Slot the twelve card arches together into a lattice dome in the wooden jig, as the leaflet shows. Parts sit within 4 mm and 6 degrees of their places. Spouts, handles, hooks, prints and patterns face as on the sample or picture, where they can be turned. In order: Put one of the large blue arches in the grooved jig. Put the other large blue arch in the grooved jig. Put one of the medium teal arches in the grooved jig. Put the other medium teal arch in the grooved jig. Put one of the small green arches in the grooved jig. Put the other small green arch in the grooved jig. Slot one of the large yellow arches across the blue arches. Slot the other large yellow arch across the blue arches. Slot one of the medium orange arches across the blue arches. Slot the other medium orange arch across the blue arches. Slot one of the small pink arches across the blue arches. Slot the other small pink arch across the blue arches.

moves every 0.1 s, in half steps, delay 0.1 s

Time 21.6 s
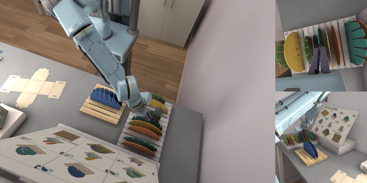C555 R528643313553583481467499406001e452554367

hold
hold
R500498500
R500492500500500500500
R500484500
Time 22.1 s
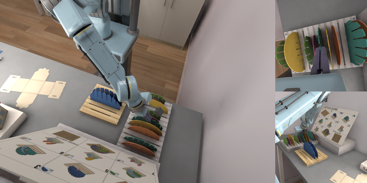C555 R529643313553583481467499406001e452553367

R500474500
R498466501
R490452503
R479436506
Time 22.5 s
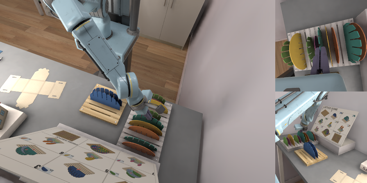C555 R528638313553583481467499406001e452550369

R466422512500500503500
R457416517e463442543
R451418529500500503500e456440551
R447428543498500504500e457438558
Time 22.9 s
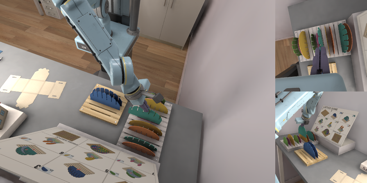C555 R522622315552583480467498406001e446539376

R449448564498500504500
R449470580501500504500
R448494586501500504500
R449514583498500504500
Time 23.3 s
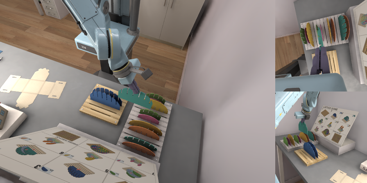C555 R510610328549584479466497406001e437525390

R443534572498500504500
R435550560
R433566544501500504500
R433572531
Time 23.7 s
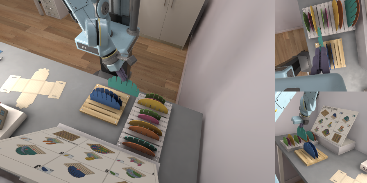C555 R498616344547585478466495406001e430520400

R439570524498500504500
R444568520
R463552512
R484536505501500502500
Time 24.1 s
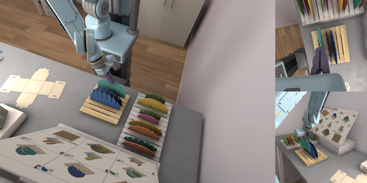C555 R484631350545586478467493406001e423524397

R494518502
R498506501
hold
hold
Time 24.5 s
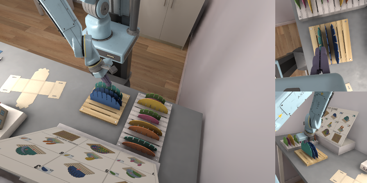C555 R482636351545587478467494406001e422527395

R502506499
R502512499
R502516499
R502518499
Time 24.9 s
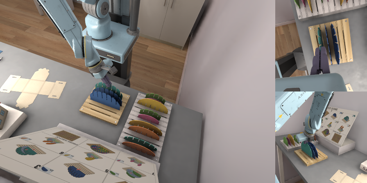C555 R482638351545587478467494406001e423527393

R500516497
R502510499
R502506499499500498500
R502504499
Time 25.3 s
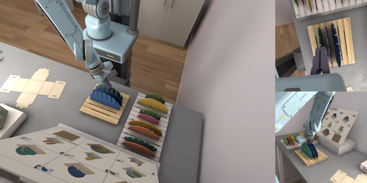C555 R482641351545587478467494406001e424529391

R500506500498500494500
R496506501498500491500
R494510502497500490500
R494510502497500493500
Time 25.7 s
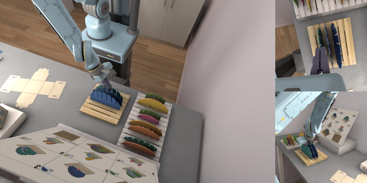C555 R482642351548585477466494406001e420532390

R496506501499500496500
hold
hold
hold
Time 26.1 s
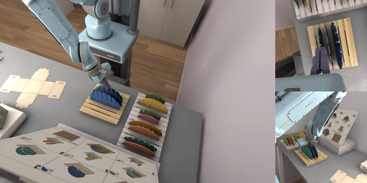C555 R481643351552582476466494406001e414535390

R500502500500500500510
R500502500500500500503
R502498499
R500492497
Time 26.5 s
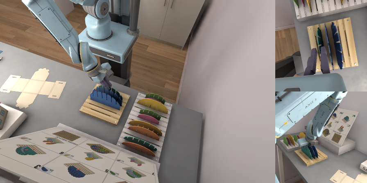C555 R481643351552582476466494406008e414536390

R499488498
R499482498
R500476500
R500472500
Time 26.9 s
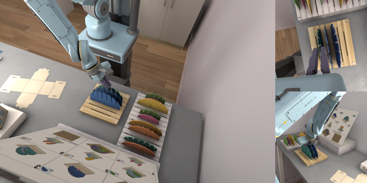C555 R481640351552582476466494406008e414534392

R505472491
R514474476
R527482455
R544492433e527522463
